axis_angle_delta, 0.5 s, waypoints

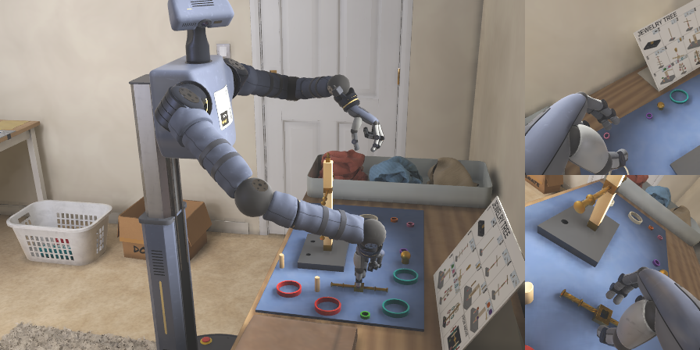R 549 -191 48, -11 0 -99, 1 100 0, 40, tips 15 19 124, 24 74 125, 7 74 125, -10 40 66, -22 39 60. L 530 186 311, -3 -29 -96, -100 9 0, 38, tips 15 -21 125, 24 -73 126, 6 -73 125, -10 -40 66, -22 -39 60. Base. Camera 655 -1616 892, -24 91 -35, 97 24 -4

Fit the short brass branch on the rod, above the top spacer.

right position: 0.1 0.1 -2.4; rotation: -0.20 -0.97 0.13 0.1; gripper: 4.0; thumb: 0.0 0.0 0.0; index: 0.0 0.0 0.0; middle: 0.0 0.0 0.0; ring: 0.0 0.0 -0.1; little: 0.0 0.0 0.0
left position: 0.0 0.0 0.0; gripper: 3.8; thumb: 0.0 0.0 0.0; index: 0.0 -0.1 0.0; middle: 0.0 0.0 0.0; ring: 0.0 0.0 0.0; little: 0.0 0.0 0.0
base: 0.0 0.0 0.0
